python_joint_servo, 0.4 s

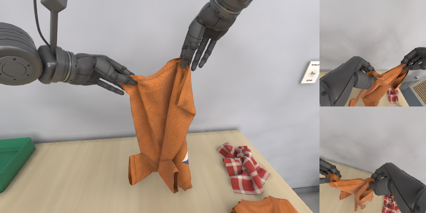R joints 147 35 -108 87 110 -73 66, 498 -110 497, 3 34 -94, 99 -12 -1, 0, tips 17 46 122, 19 60 126, 4 53 124, -13 50 122, -27 52 110. L joints 107 45 -71 109 83 -53 97, 490 21 455, 4 -85 -52, -100 -4 0, 0, tips 15 -47 121, 20 -60 126, 4 -56 124, -12 -53 121, -28 -55 109. Torso joints 275. Base. Head -6 26. Camera 112 -9 592, 87 -9 -49, -10 -99 1
right.servo_j([2.562, 0.603, -1.880, 1.516, 1.923, -1.269, 1.149])
right.gripper.move(0.000)
right.move_thumb(0.017, 0.046, 0.122)
right.move_index(0.019, 0.060, 0.126)
right.move_middle(0.004, 0.053, 0.124)
right.move_ring(-0.013, 0.050, 0.122)
right.move_little(-0.027, 0.052, 0.110)
left.servo_j([1.873, 0.783, -1.247, 1.894, 1.448, -0.923, 1.690])
left.gripper.move(0.000)
left.move_thumb(0.015, -0.047, 0.121)
left.move_index(0.020, -0.060, 0.126)
left.move_middle(0.004, -0.056, 0.124)
left.move_ring(-0.012, -0.053, 0.121)
left.move_little(-0.028, -0.055, 0.109)
torso.move(0.275)
base.move(0.000, 0.000, 0.000)
head.move(-0.101, 0.451)

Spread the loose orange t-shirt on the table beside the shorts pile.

right.servo_j([2.482, 0.723, -1.806, 1.578, 1.981, -1.116, 1.109])
right.gripper.move(0.001)
right.move_thumb(0.019, 0.067, 0.111)
right.move_index(0.020, 0.040, 0.118)
right.move_middle(0.004, 0.047, 0.121)
left.servo_j([2.069, 0.678, -1.225, 1.625, 1.680, -1.197, 1.403])
left.move_thumb(0.019, -0.067, 0.111)
left.move_index(0.020, -0.042, 0.118)
left.move_middle(0.004, -0.049, 0.121)
left.move_little(-0.028, -0.054, 0.109)
